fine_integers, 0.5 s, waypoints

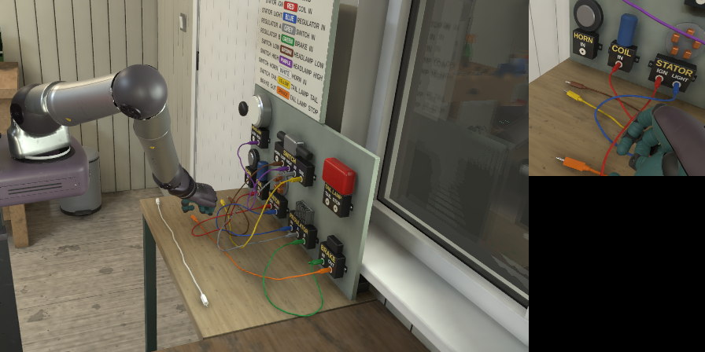R 454 -8 63, 6 44 -90, 100 -4 5, 10, tips 17 29 106, 18 65 108, 7 43 74, -10 41 65, -21 39 59. Base. Camera -85 -1220 742, 49 78 -39, 86 -50 7
45418,-757,6265,-20168,-19608,-5207,955,1728,2926,10611,1754,6456,10760,661,4306,7373,-1010,4076,6548,-2111,3928,5936,0,0,0

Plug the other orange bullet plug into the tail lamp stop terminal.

45502,1100,3535,-19803,-19929,-5134,1011,1755,2840,10639,1741,6426,10746,660,4394,7301,-1016,4074,6482,-2147,3926,5868,20,-2,10
